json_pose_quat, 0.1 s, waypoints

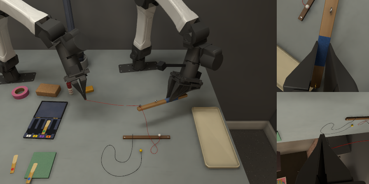R 345 55 102, 59 25 -77, -30 95 9, 0. L 399 360 105, 35 -31 -88, -93 -26 -28, 17. Camera 932 160 656, -72 11 -68, 16 99 0
{"right": {"position": [0.345, 0.055, 0.102], "rotation": [0.328, -0.127, 0.932, 0.092], "gripper": 0.000}, "left": {"position": [0.399, 0.360, 0.105], "rotation": [0.011, 0.756, -0.609, 0.240], "gripper": 0.017}}

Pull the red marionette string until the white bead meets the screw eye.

{"right": {"position": [0.353, -0.009, 0.113], "rotation": [0.255, -0.210, 0.941, 0.076]}, "left": {"position": [0.411, 0.409, 0.108], "rotation": [0.068, 0.826, -0.531, 0.176], "gripper": 0.008}}
